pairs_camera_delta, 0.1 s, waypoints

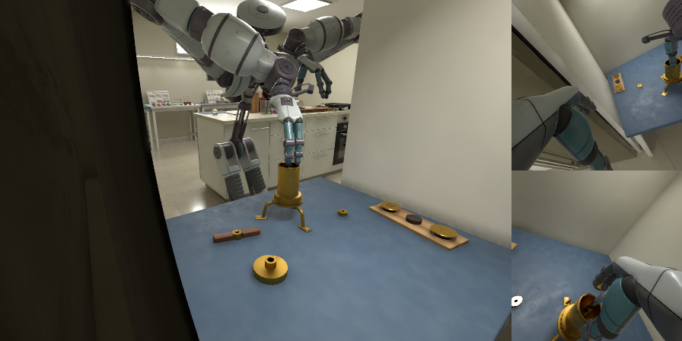R 99 -51 725, -1 97 26, 1 26 -97, 82, tips 22 7 154, 36 108 156, 10 110 156. L 241 -340 1104, -1 95 33, -72 -23 65, 119, tips 21 13 152, 30 -130 154, 6 -130 154. Base. Camera 398, 1 -95 -33

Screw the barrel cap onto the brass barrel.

R: position x=-2 y=-40 z=-16 grip=+13 thumb thumb_x=+0 thumb_y=-6 thumb_z=-1 index index_x=-3 index_y=+7 index_z=-1 middle middle_x=-1 middle_y=+6 middle_z=-1 | L: position x=+0 y=+0 z=+0 | base forward=+0 left=+0 turn_left=+0.0
